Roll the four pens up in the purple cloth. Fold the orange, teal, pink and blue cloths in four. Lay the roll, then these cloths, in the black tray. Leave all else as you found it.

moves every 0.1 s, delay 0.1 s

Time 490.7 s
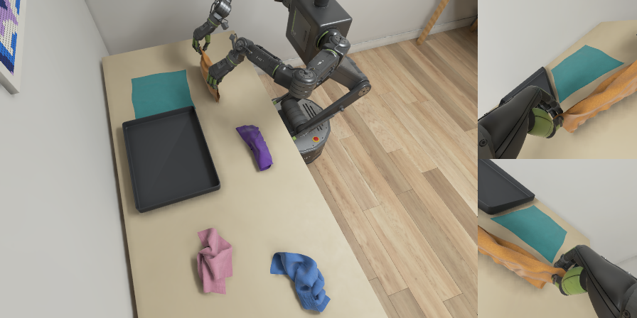C559 R452738552492599493406490466000t515546622i521558625m504558624r488554622l473556609e491689642 L473739497489599500595510530001t516457622i520441625m504441624r487444622l473442609e558693450

R512509505499500503500 L511509504499500503500e505504496
R512509505499500503500 L512510505499500503500e504504497
R512509505499500503500e501502505 L512510505499500504500e506505496
R512509504499500504500 L512509504499500504500
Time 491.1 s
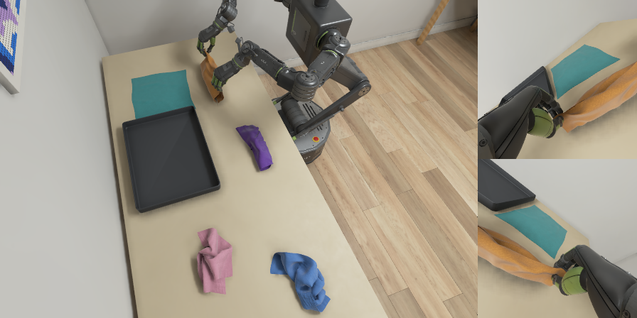C559 R456742554488599492407485466000t515546622i521558625m504558624r488554622l473556609e491691644 L478742499485599499594514530001t516457622i520441625m504441624r487444622l473442609e560695449

R513508504498500504500 L512509505499500504500
R513510505498500504500 L513510505498500504500
R512510505499500504500 L513509504498500504500
R512509504499500504500 L512509504499500504500
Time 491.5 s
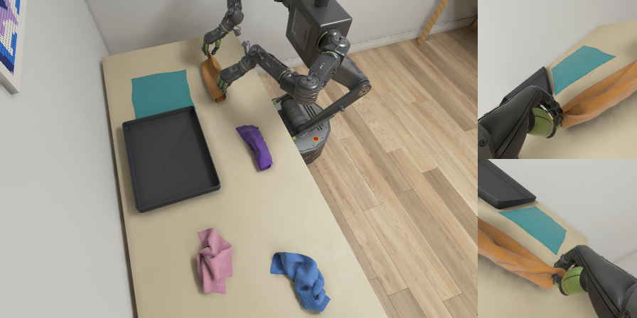C559 R461747556481598489408478467000t515546622i521558625m504558624r488554622l473556609e492694647 L483748501478598497593522530001t516457622i520441625m504441624r487444622l473442609e562699447

R512509504498500504500 L512509505499500504500
R513509505498500504500 L512510505498500504500
R513509505499500504500 L512510505498500504500
R513509505499500504500 L513510505498500504500
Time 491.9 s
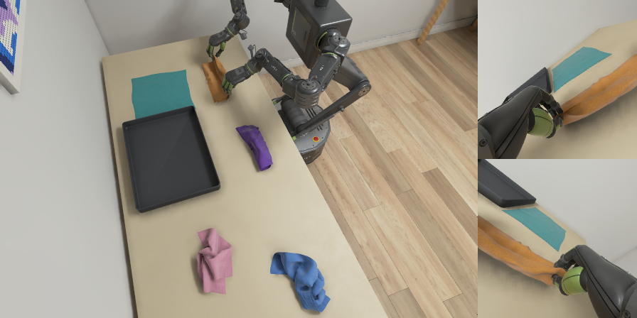C559 R466751557476596487409473467000t515546622i521558625m504558624r488554622l473556609e492697648 L487751502473596495592528529001t516457622i520440625m504441624r487444622l473442609e563702446

R512508504499500504500e500506499 L512508504499500504500e500506498
R511507504499500504500e500506498 L511508503499500503500
R511506504498500504500e500507499 L511507503498500503500
R511506505498500503500e500506501 L511506504499500503500
